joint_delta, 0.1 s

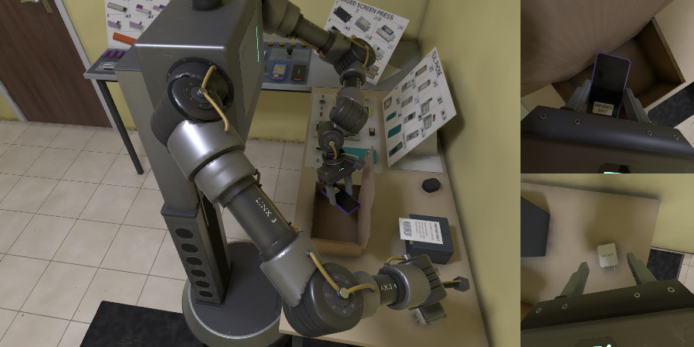R joints 54 39 -82 75 -40 -22 -93, 605 -280 73, 38 15 -91, 37 -93 0, 69. L joints 59 13 -101 108 -64 -49 -53, 384 30 104, 25 -26 -93, -72 -70 0, 58. Torso joints 932. Base. Camera 296 -702 981, -15 67 -73, 99 16 -5

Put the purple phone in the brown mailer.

R500500500501500500500500 L488497495485514490487490 B500500500
